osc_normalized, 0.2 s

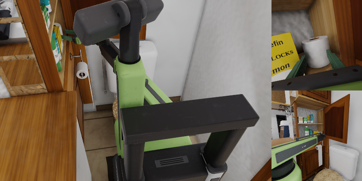R 804 470 486, 46 89 -3, 89 -46 0, 62. Camera -589 261 1275, 70 -15 -70, -18 -98 3

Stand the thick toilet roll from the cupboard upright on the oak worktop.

[0.038, 0.072, 0.000, 0.000, 0.000, 0.018, -0.12]
